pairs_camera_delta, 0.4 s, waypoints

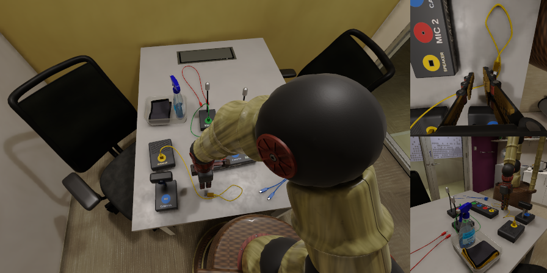R -3 192 827, 1 53 85, 18 83 -53, 22. Base. Head 3 58. Camera 851, 0 -53 -85

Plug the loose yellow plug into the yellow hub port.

position x=-12 y=+15 z=+20 rotation rx=+0.2 ry=-0.4 rz=+0.3 grip=-1 | base forward=+0 left=+0 turn_left=+0.0 | head pan=-0.1 tilt=+0.0
